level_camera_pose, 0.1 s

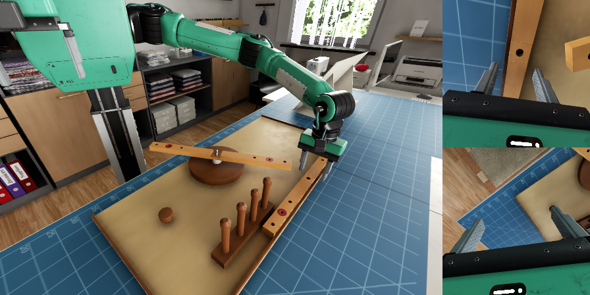R -339 97 403, 0 100 0, 91 0 41, 110. L 278 403 481, 0 100 1, -75 0 67, 56. Base. Camera 440, 0 55 84, 100 0 0
R415524351500600500591500541110 L569601370500600501425500567056 B500500500

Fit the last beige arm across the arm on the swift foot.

L569601370500600501425499566025
